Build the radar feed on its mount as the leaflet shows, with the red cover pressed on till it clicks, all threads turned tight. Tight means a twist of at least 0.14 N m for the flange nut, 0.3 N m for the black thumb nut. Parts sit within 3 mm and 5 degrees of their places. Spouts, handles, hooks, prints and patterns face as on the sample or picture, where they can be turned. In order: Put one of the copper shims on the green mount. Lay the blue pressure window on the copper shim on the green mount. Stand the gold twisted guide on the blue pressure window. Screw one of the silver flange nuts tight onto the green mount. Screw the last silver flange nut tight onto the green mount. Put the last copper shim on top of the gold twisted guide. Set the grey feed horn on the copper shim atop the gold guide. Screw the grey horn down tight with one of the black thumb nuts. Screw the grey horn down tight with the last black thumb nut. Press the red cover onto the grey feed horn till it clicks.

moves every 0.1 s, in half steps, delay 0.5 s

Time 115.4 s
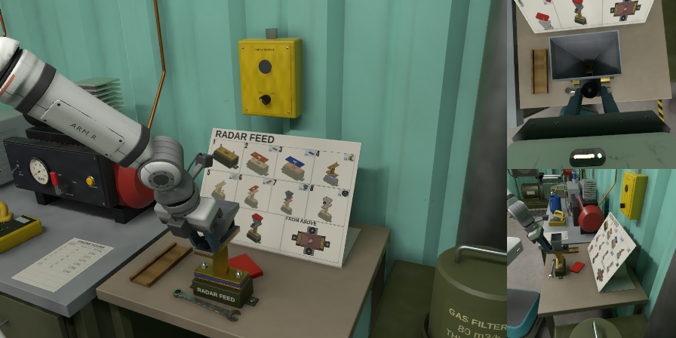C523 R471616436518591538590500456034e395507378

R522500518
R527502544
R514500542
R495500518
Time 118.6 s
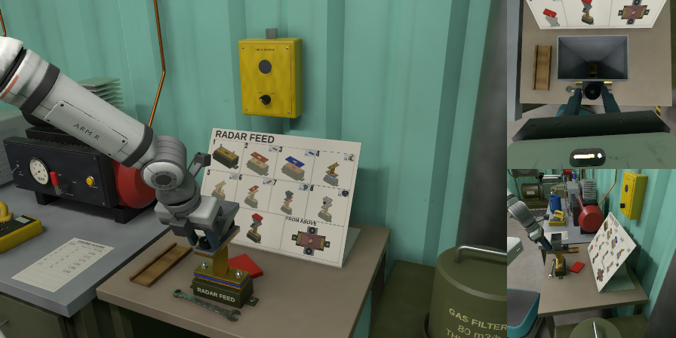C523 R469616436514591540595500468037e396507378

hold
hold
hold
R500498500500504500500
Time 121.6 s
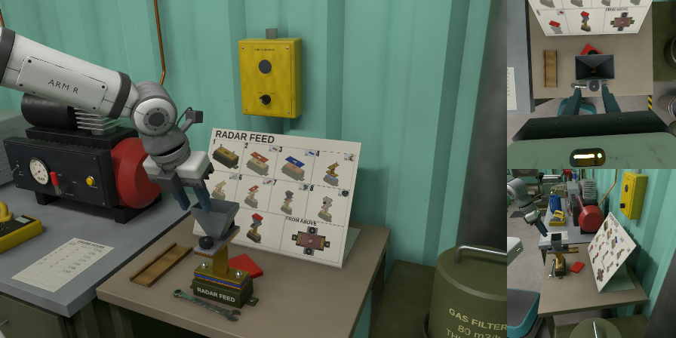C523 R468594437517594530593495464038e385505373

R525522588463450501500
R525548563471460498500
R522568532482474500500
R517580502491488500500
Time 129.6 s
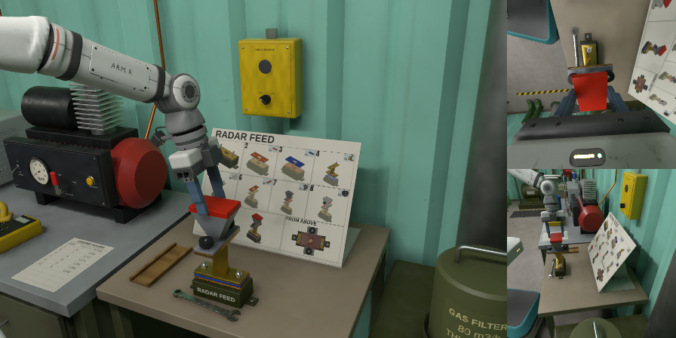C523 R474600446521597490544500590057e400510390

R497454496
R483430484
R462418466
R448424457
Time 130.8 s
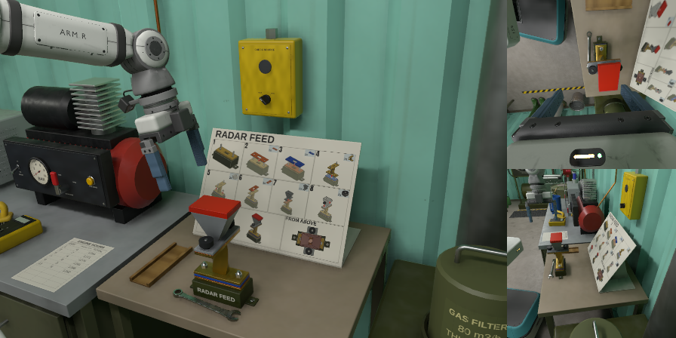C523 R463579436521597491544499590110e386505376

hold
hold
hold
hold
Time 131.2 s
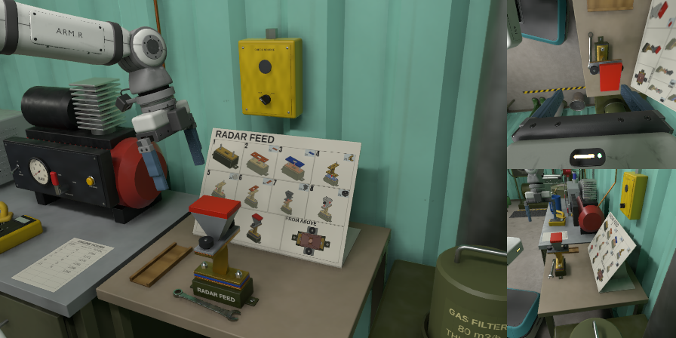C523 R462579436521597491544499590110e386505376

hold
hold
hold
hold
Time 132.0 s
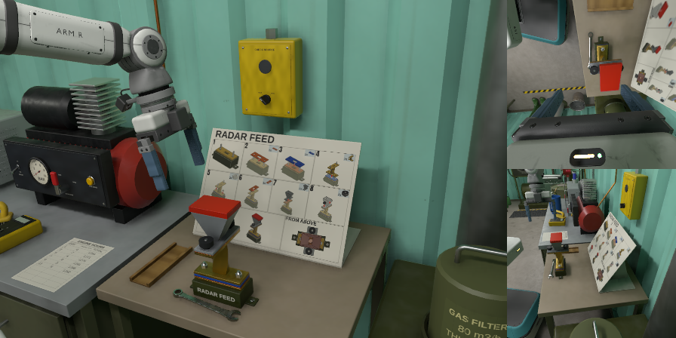C523 R462579436521597491544499590110e386505376

done
